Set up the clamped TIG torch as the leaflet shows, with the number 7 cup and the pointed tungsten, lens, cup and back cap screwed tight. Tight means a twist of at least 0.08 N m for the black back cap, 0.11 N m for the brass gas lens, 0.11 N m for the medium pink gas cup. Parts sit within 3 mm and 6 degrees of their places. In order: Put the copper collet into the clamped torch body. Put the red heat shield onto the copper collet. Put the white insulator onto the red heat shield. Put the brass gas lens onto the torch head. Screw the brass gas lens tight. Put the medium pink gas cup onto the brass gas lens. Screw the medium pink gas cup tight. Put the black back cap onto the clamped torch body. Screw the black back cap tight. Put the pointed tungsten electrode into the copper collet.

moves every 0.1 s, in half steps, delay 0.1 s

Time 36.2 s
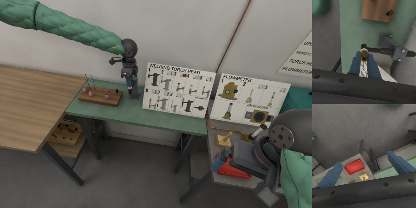C547 R565601279500600500408500539110e564601165 L478640413500600500524500597016e360544383

L497500498500532500490
L497500498500566500500
L497500498498594499500
L497500498500608500500
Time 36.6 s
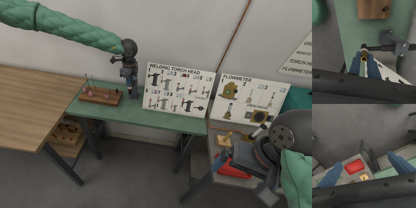C547 R565601279500600500408500539110e564601166 L478640413500600500545500589016e359546384

L497500498500614500500
L497500498500616500500e510546515
L497500498500616500500
L498500499500616500500
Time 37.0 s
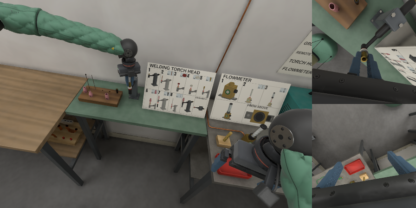C547 R565601279500600500408500539110e564601165 L478640413500600500596500530016e356553387

L498500499500616500500
L498500499500616500500e511540509
L498500499500616500500
L498500499500616500500
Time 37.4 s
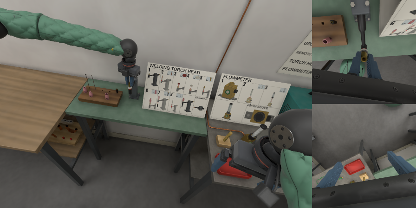C547 R565600279500600500408500539110e564601165 L478640413500600500585500448016e354560390

L498500499500616500500
L498500499500616500500e513534505
L498500499500616500500
L499500497500616500500
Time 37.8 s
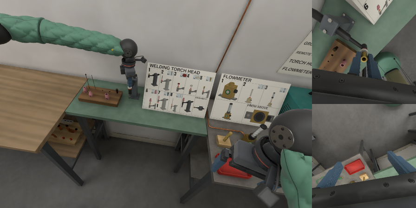C547 R565601279500600500408500539110e564601166 L478640413500600500508500400016e353566392

L498500496500618500500
L498500496500616500500e514530504
L498500496498614499500
L498500496498616499500
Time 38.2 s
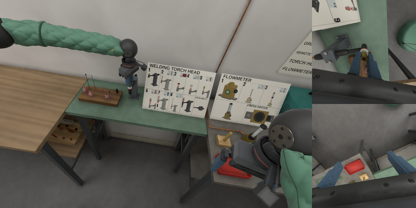C547 R565601279500600500408500539110e564601165 L478640413500600500439500421016e352570393

L498498496500616500500e515526502
L498498496500616500500
L498498496500618500500
L497498498500614500500
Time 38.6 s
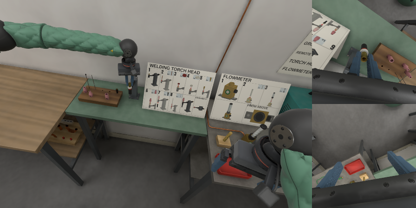C547 R565601279500600500408500539110e564601165 L478640413500600500400500504016e351575394

L497498498500614500500e516522500
L497498498500614500500
L498498496500602500500
L497498498500584500510
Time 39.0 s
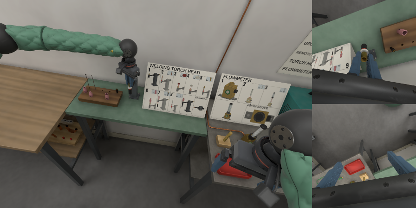C547 R565601279500600500408500539110e564601165 L478640413500600500428500570016e351577394

L497498498500550500500
hold
L499496497500502500500
L498496499500494500500
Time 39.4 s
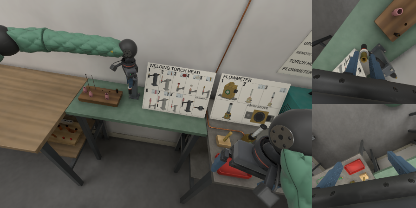C547 R565601279500600500408500539110e564601165 L477640413500600500461500592026e351579395

L498498499500466500500
L496498500500434500500e516494496
L497496498500408500500
L497494498500394500500
